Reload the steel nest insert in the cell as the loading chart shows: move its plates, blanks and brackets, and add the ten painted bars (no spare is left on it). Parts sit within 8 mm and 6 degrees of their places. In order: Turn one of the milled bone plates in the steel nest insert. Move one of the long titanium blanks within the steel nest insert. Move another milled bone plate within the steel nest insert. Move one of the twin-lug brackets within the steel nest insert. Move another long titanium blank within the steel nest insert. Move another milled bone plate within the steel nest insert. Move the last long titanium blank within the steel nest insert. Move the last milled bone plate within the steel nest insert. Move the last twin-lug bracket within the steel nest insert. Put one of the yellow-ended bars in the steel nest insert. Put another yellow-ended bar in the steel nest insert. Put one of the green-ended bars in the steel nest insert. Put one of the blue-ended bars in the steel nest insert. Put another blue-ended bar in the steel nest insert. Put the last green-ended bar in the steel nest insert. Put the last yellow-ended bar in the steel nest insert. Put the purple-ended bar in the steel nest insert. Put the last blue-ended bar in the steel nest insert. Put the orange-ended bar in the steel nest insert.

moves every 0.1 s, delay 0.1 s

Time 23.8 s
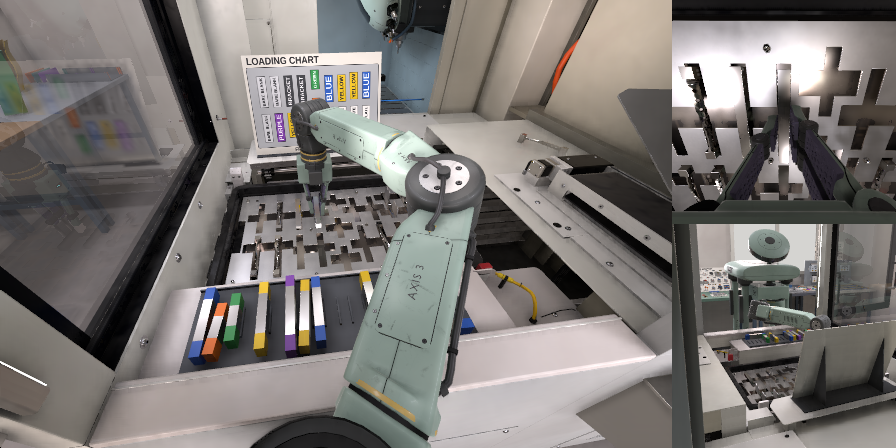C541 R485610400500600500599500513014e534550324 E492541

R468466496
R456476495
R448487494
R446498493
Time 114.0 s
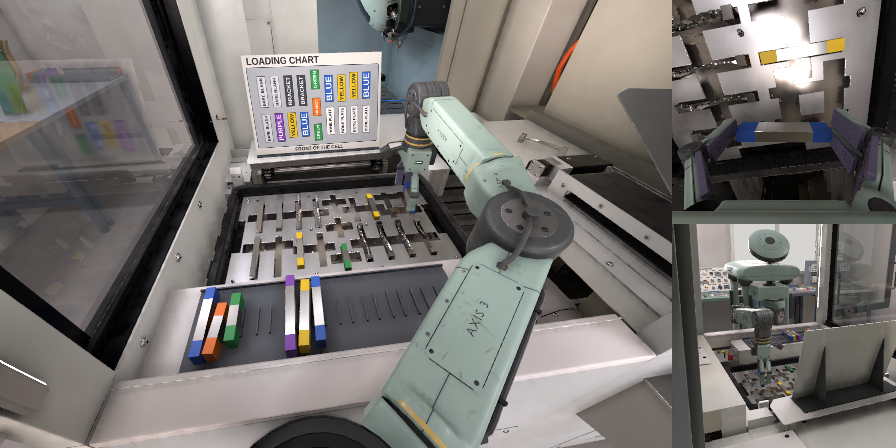C541 R546603401500600500502500600110e556558312 E492541

Re499495500
R500499501e497488499
Re496483498
Re496482496
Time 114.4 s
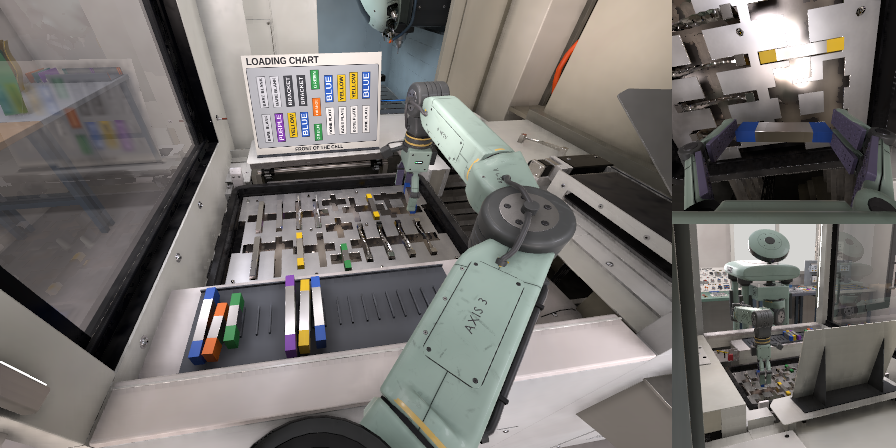C541 R546603401500600500502500600110e555554312 E492541

Re495482498
hold
hold
hold
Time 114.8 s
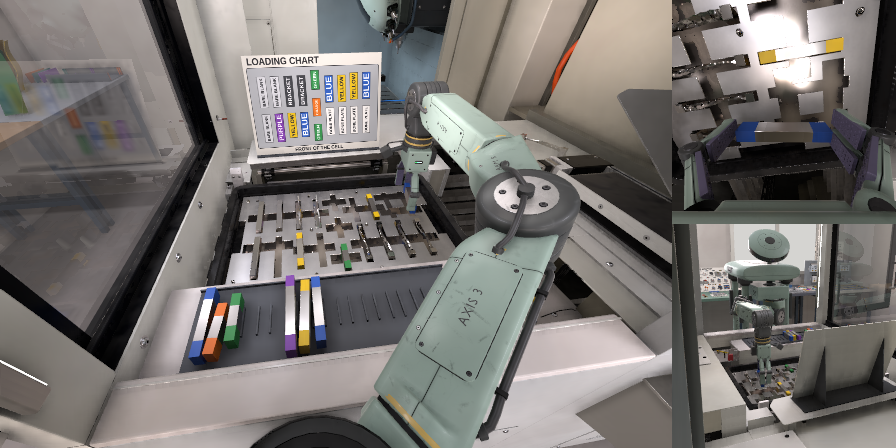C541 R546603401500600500502500600110e553550311 E492541

R501503506500497500500
R502507513500494500500
R503513521500492499500
R503516525500490499500
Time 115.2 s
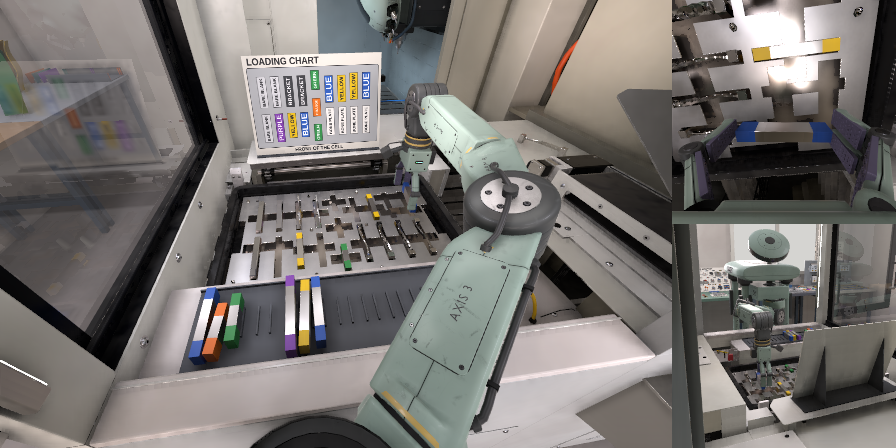C541 R547606406500600500495500600110e549553316 E492541

R502516521501491499500
R501514512501495499500
R501508505
hold
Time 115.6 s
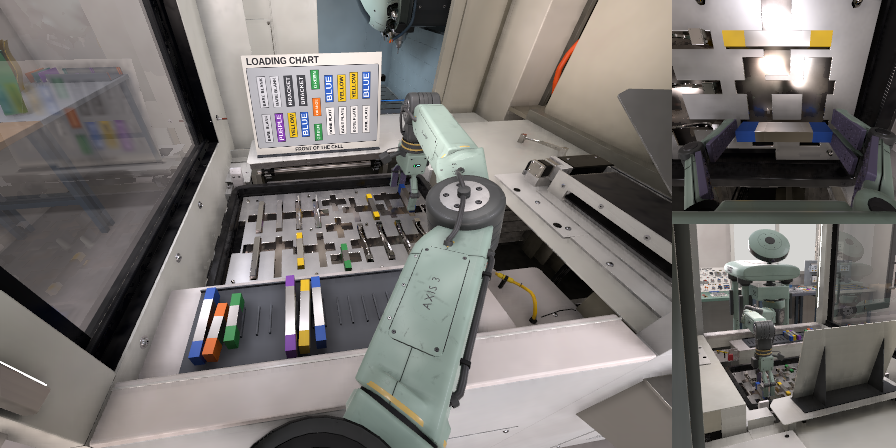C541 R548612412500600500486500599110e542559322 E492541

hold
hold
hold
R501500500
R501502499
